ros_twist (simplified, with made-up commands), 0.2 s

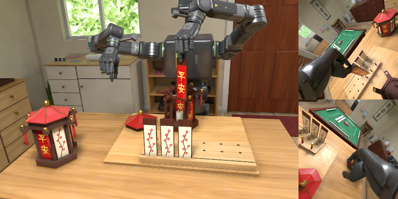R 509 -314 289, 6 0 -100, 100 1 6, 19, tips 15 23 124, 15 71 126, 7 43 74, -10 40 66, -22 39 60. L 574 1 387, 9 -3 -100, -90 42 -10, 0, tips 15 -39 124, 16 -53 125, 7 -45 63, -10 -42 56, -22 -42 51. Base. Camera 1505 74 589, -91 -21 -37, -20 98 -6

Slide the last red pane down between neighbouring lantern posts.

right_twist: {linear: {x: -0.002, y: 0.000, z: 0.001}, angular: {x: 0.00, y: 0.00, z: 0.00}}
right_gripper: {position: 0.019}
right_thumb: {thumb_x: 0.000, thumb_y: 0.000, thumb_z: 0.000}
right_index: {index_x: 0.000, index_y: 0.000, index_z: 0.000}
right_middle: {middle_x: 0.000, middle_y: 0.000, middle_z: 0.000}
right_ring: {ring_x: 0.000, ring_y: 0.000, ring_z: 0.000}
right_little: {little_x: 0.000, little_y: 0.000, little_z: 0.000}
left_twist: {linear: {x: -0.188, y: -0.117, z: 0.043}, angular: {x: -0.02, y: 0.01, z: -0.70}}
left_gripper: {position: 0.000}
left_thumb: {thumb_x: 0.000, thumb_y: 0.000, thumb_z: 0.000}
left_index: {index_x: 0.000, index_y: 0.000, index_z: 0.000}
left_middle: {middle_x: 0.000, middle_y: 0.000, middle_z: 0.000}
left_ring: {ring_x: -0.005, ring_y: -0.004, ring_z: -0.004}
left_little: {little_x: 0.000, little_y: 0.000, little_z: 0.000}
cmd_vel: {linear: {x: 0.000, y: 0.000}, angular: {z: 0.00}}
